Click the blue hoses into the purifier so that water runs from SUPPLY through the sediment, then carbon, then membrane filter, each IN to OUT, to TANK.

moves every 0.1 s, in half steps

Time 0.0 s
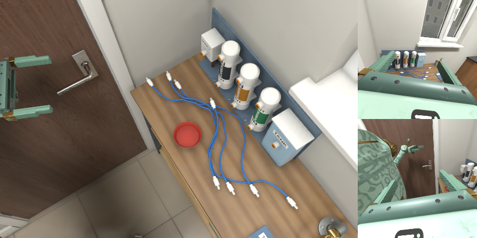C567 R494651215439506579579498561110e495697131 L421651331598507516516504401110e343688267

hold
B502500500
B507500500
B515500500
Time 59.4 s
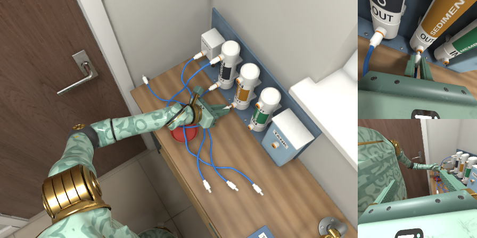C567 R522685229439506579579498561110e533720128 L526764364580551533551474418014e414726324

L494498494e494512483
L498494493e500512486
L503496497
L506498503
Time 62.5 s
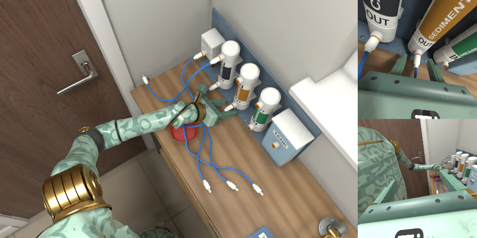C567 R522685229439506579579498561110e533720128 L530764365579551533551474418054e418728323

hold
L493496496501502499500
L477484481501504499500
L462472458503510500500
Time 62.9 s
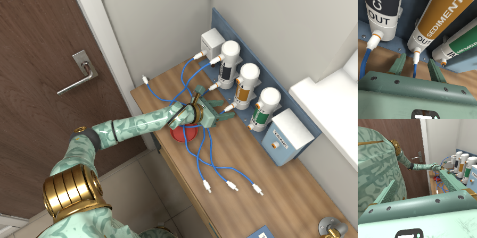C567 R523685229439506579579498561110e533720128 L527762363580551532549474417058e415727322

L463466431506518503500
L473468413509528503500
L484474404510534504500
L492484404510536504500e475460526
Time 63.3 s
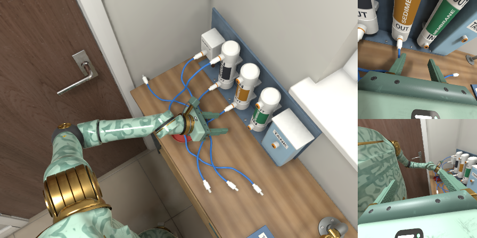C567 R522685229439506579579498561110e533720128 L521756345584551519533481407058e404722323

L500492405510536504500
L502498408510538504500
L505502414510538504500
L508504416509538503500
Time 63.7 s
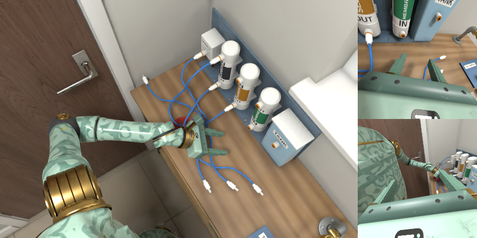C567 R522685229439506579579498561110e533720128 L522756327585553501508488401058e403716328

L507508418509538503500
L508512422510538501500
L510518423510538501500
L511524428510536501500
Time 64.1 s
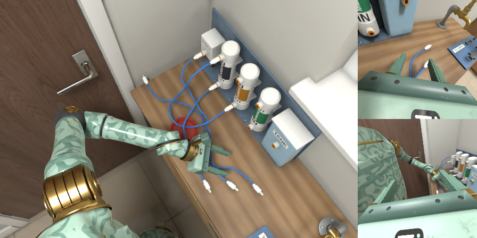C567 R522685229439506579579498561110e533720128 L524759311582555482482495402058e408713333

L511532433510534501500
L510536443508532500500
L509538459506524500500
L507534476503514500500
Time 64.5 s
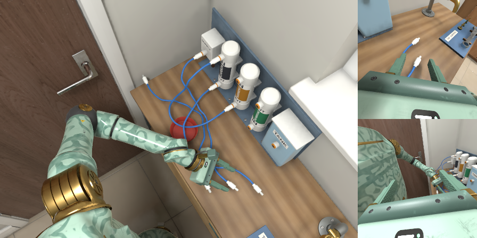C567 R523685229439506579579498561110e533720128 L526767300577556470463501407058e416714335

L504520487
hold
hold
hold
L510506496500500500476
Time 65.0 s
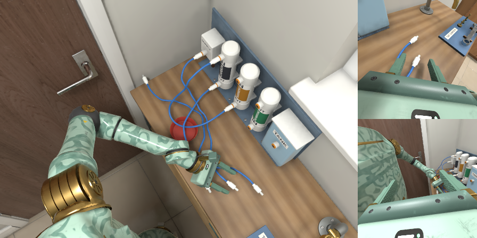C567 R522685229439506579579498561110e533720128 L527768300576556469461501408058e418715335

L517512491
L513520493
L504526499e511508497
L500526500e508504500
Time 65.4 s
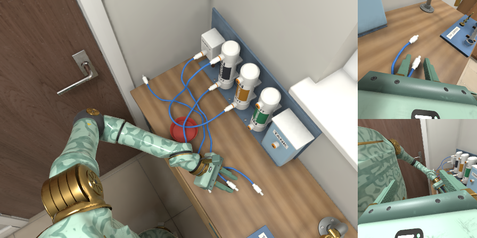C567 R523685229439506579579498561110e533720128 L529772298576556469461501408034e421718333

L499520501
L500510500
hold
L500502500
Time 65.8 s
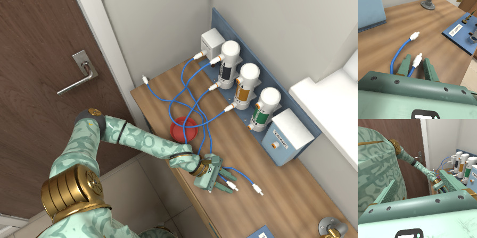C567 R522685229439506579579498561110e533720128 L529775298576556469461501408034e421718333

hold
L500502500500500500466
hold
hold
hold
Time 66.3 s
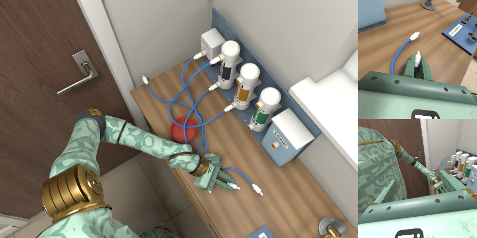C567 R522685229439506579579498561110e533720128 L529775298577556469461501408014e421718333

L500498500
L497474503
L496444507
L489416517499498501500
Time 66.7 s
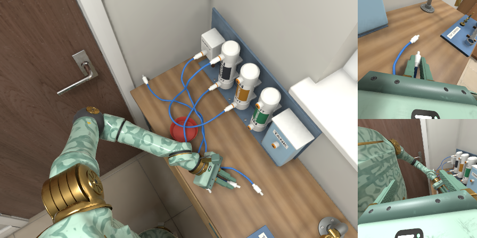C567 R523685229439506579579498561110e533720128 L529770299576556469462501408014e420716335

L484404531499496501500
L478402546496494501500
L474408556496490501500
L473416566493486502500
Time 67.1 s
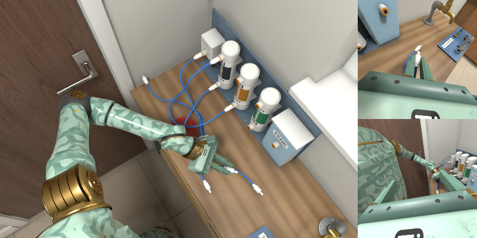C567 R523685229439506579579498561110e533720128 L524750308577557472467498406014e414702342

L473422574492482503500
L476430583489476503500
L478436587487470502500
L482446585486466503500
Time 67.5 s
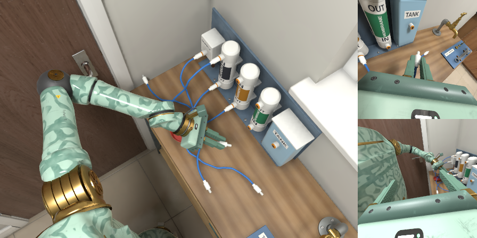C567 R523685229439506579579498561110e533720128 L519735326580556481484490402014e407680346

L487454579484466502500
L493462574486464500500
L494468569484464499500
L498472565484464499500
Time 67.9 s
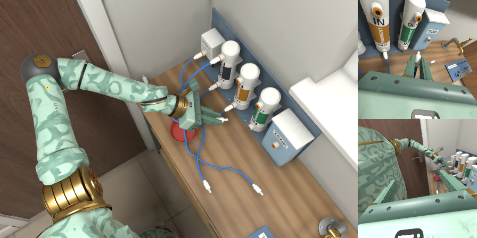C567 R523685229439506579579498561110e533720128 L517726341583555496508480402014e406665347

L501476559483464498500
L505480558483462498500
L510482556484462496500
L515484553486464495500
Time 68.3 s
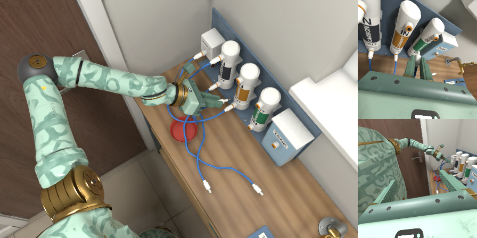C567 R522685229439506579579498561110e533720128 L518722354584554511533468411014e405665346

L521486551489468495500
L525490543490476496500
L528492535494482497500
L519496518
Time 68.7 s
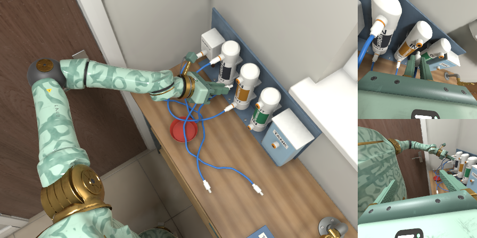C567 R523685229439506579579498561110e533720128 L523720363582552523547460421014e407673347

L507498507
L500498500500500500500
hold
hold
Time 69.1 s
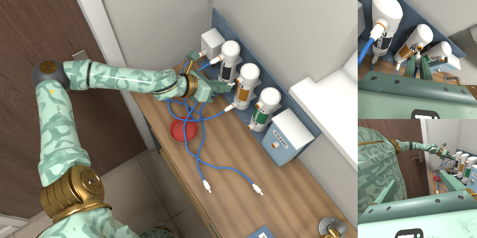C567 R522685229439506579579498561110e533720128 L524720364582552524548460422014e408674348

L504500501
L510500504
L511498505
L509498505
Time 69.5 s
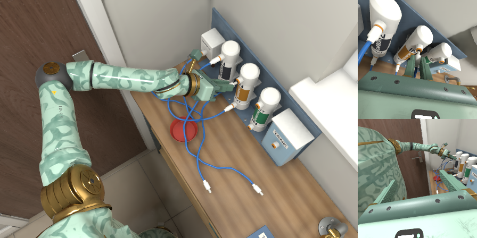C567 R523685229439506579579498561110e533720128 L526720365582552524548460422014e409676348

L509498505
L509498505
hold
hold
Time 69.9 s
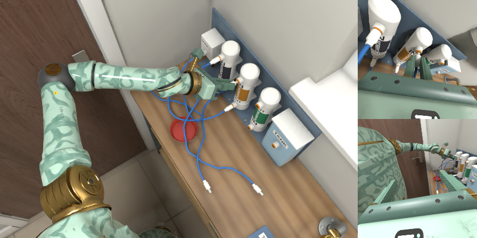C567 R522685229439506579579498561110e533720128 L527719365582552524548460422014e411678348

hold
L506502503
L507502504
hold
hold
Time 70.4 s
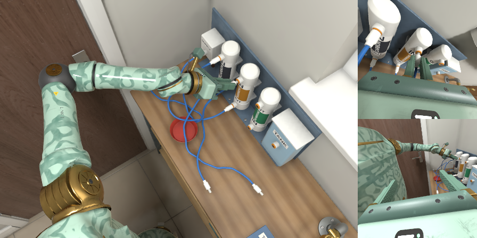C567 R522685229439506579579498561110e533720128 L527719366582552524548460422014e411679348

hold
hold
L511502505
L519502510
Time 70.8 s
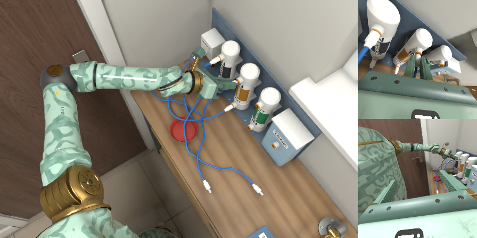C567 R522685228439506579579498561110e533720128 L528719366582552524548460422014e411679348

L521500512
L524502515
L526502516
L523500517
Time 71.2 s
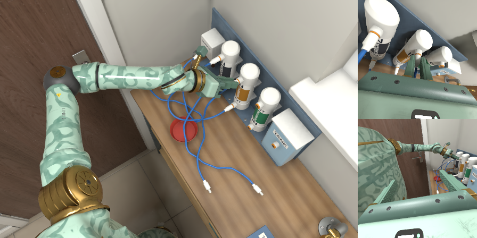C567 R522685228439506579579497561110e533720128 L529719366581554523548460422014e413682348

L523500517
hold
L514500511
L504500504
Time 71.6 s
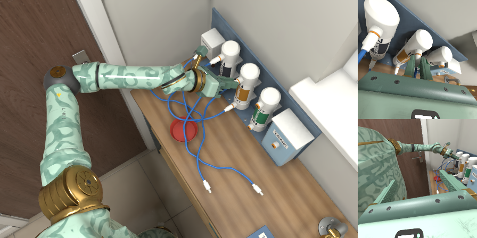C567 R522685228439506579579498561110e533720128 L529719366581554523548460422014e413681348

L500500500
L499500499
L499500499
hold
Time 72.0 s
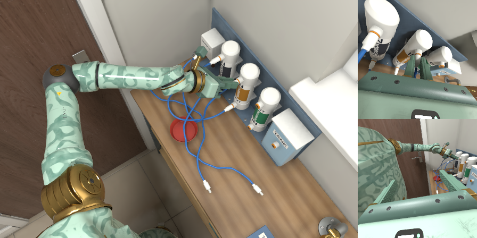C567 R523685229439506579579498561110e533720128 L529719366582552524548460422014e412680348

hold
L499500499500500500540
L497500497500500500540
L497500497500500500536
hold
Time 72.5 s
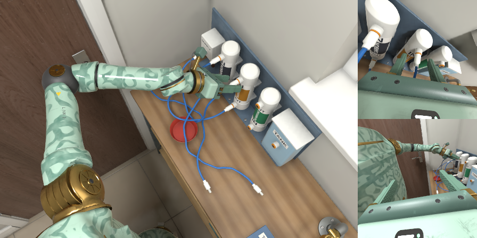C567 R522685229439506579579498561110e533720128 L529720366582552524548460422058e412680348

hold
hold
L489492495501502501500
L467484485503508503500
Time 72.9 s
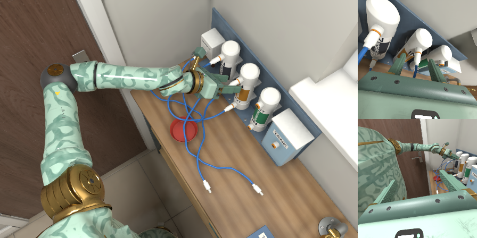C567 R523685229439506579579498561110e533720128 L527719366582553523548461421058e411679348

L454480473504516507500
L453486463506526514500
L460494458509532517500
L465504455510536515500
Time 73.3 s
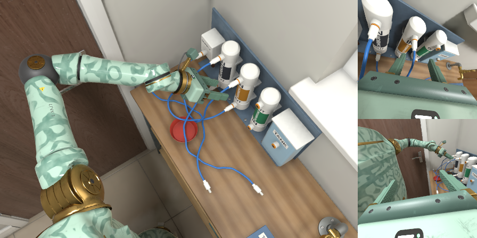C567 R522685229439506579579498561110e533720128 L518717358580559511535469412058e405666346

L471512455512536514500
L474514455512536511500
L475518454513538510500
L479522452513538507500
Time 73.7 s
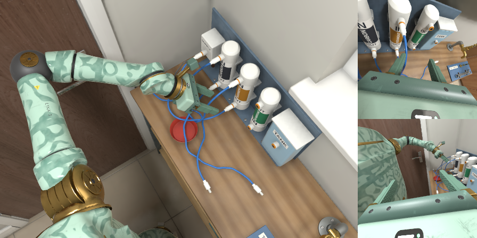C567 R522685229439506579579498561110e533720128 L512720349576565496512480403058e403660345

L483528451513538507500
L485530449513538504500
L485534449511538503500
L486536448511538500500
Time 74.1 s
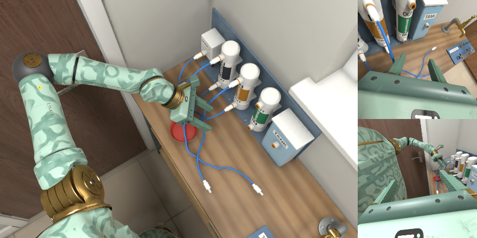C567 R522685229439506579579498561110e533720128 L509727338571568482486488402058e403661346

L489540445511538497500
L490542444510538496500
L490546444508540494500
L492550442506540494500
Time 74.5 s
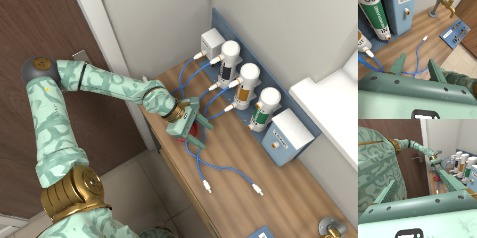C567 R522685229439506579579498561110e533720128 L507736327566568467459495409058e405668347

L493552441504538493500
L493556438503538491500
L495562436500538489500
L497568436497538489500
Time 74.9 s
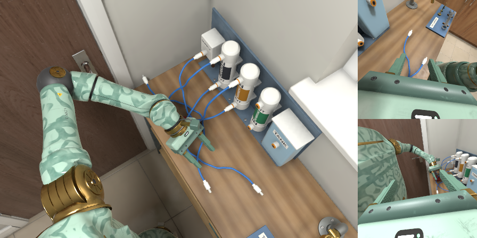C567 R522685229439506579579498561110e533720128 L506749313558564450435500424058e409681347

L497574439496536490500
L499578441493534490500
L500574450493526493500
L502562466496516496500
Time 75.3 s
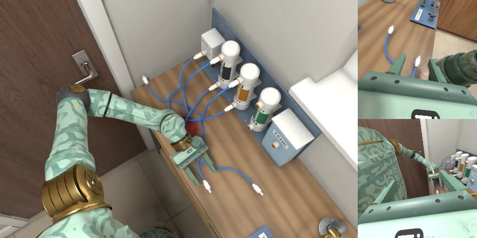C567 R523685229439506579579498561110e533720128 L506765302549558435420500440058e414698344

L501542482497508497500
hold
L499504499
hold
L500500500
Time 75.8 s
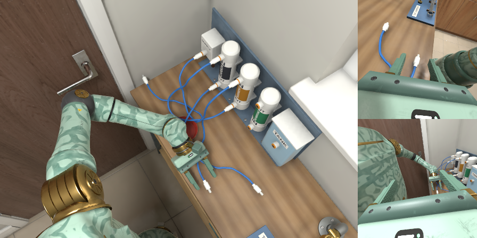C567 R522685229439506579579498561110e533720128 L507769300548557433419500442058e416703342

hold
hold
L505504491500510500471
L510510484500518500500
L507520487500514500500
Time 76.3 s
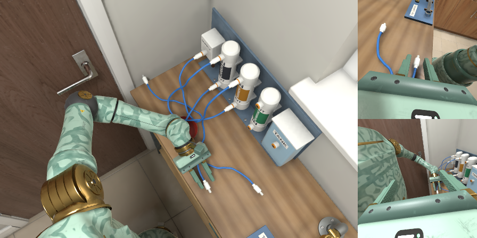C567 R522685229439506579579498561110e533720128 L508770299544557430415500447029e419706341

L501526496
L499526499
L500520500
L500510500
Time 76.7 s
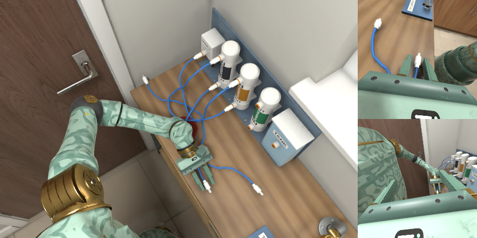C567 R522685229439506579579498561110e533720128 L508775298542557429414500449029e421709340

L500504500
hold
hold
L500504500503500500471
hold
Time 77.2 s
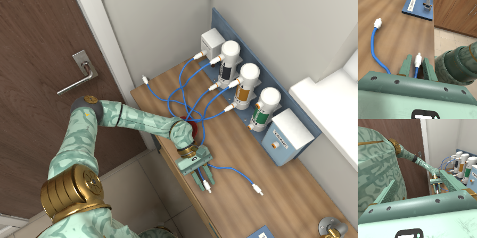C567 R522685229439506579579498561110e533720128 L508775298542557429414500449025e421709340

hold
hold
L501488501500498500500
L500460500499496499500
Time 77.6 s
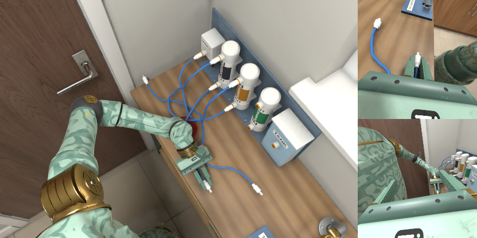C567 R522685229439506579579498561110e533720128 L508774298542557429414500449014e421709340

L497430497493490496500
L496416496486480492500
L499418496481474488500e456456508
L503430497480470486500e458462504
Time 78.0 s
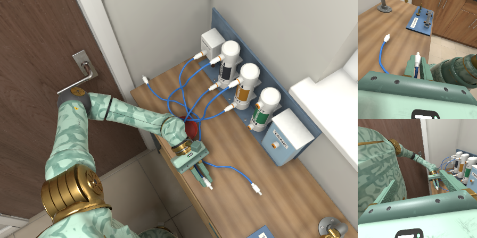C567 R522685229439506579579498561110e533720128 L507759297554549431421500438014e413700343

L506444500481468488500
L509452503484466488500
L513458504487464488500
L514464505488464489500
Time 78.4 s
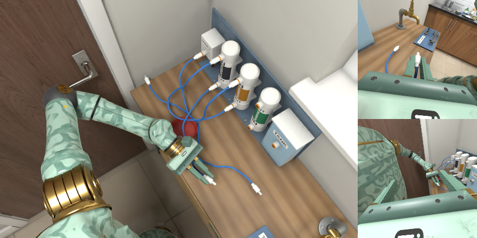C567 R522685229439506579579498561110e533720128 L509748298573536442438498422014e406696341

L517468508491462492500
L520472511493462493500
L523474511494462494500
L526478514497462494500
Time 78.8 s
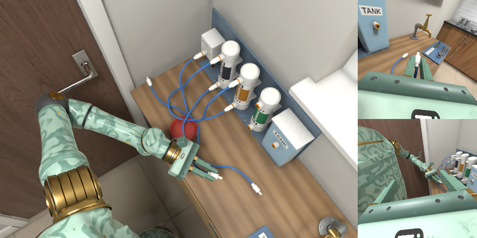C567 R522685229439506579579498561110e533720128 L513742300588529462461496408014e400699337

L529480516497460497500
L531484516499462501500
L534486519500460503500
L536490521500462506500
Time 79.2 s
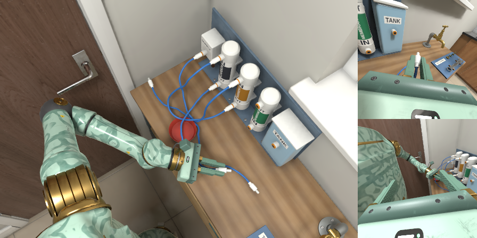C567 R522685229439506579579498561110e533720128 L520739303595528487488495401014e402705335

L539494523499462507500
L541496523499462510500
L543500525499462513500e556570471
L546502525499464516500e567572465
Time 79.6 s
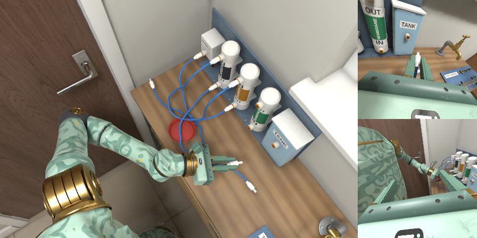C567 R522685229439506579579498561110e533720128 L529738308593534513516494401014e412717332

L549506527496466518500e576566462
L553508529495466520500e588560457
L556512529492468520500
L557516530492470520500
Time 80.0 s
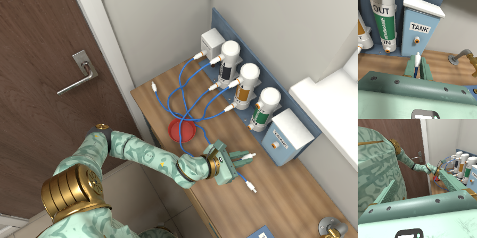C567 R522685229439506579579498561110e533720128 L540740314582547532539494408014e430729323

L556518529492476517500
L547520526493484513500
L530516518496490507500
L513508510
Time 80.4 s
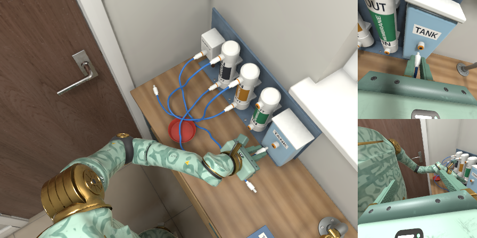C567 R523685229439506579579498561110e533720128 L550744319573556540551494414014e444733318

hold
hold
hold
L499502501505500491500
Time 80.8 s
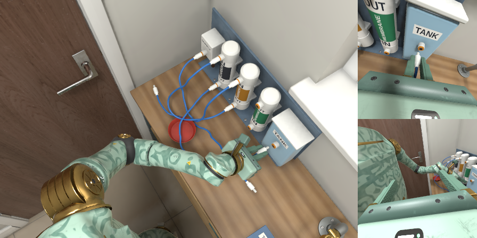C567 R523685229439506579579498561110e533720128 L551744319573555540552494415014e444733318

L499504501510498484500
L499504499512498479500
L501502499514498480500
L504500499
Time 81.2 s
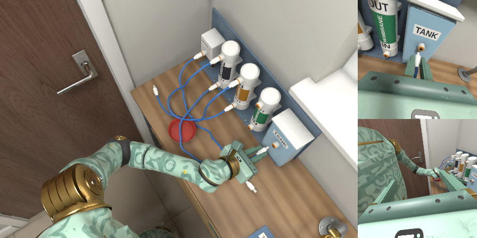C567 R522685229439506579579498561110e533720128 L551745319579542545552495415014e440734317

L508494497503500494500
L510494498
L511496500
L509498503
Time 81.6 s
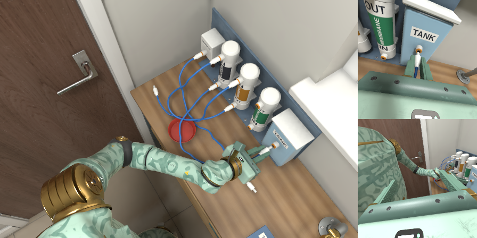C567 R522685229439506579579498561110e533720128 L553744319579540545552494415014e441734316

L507498504
L509498505
L509498505
L506500503
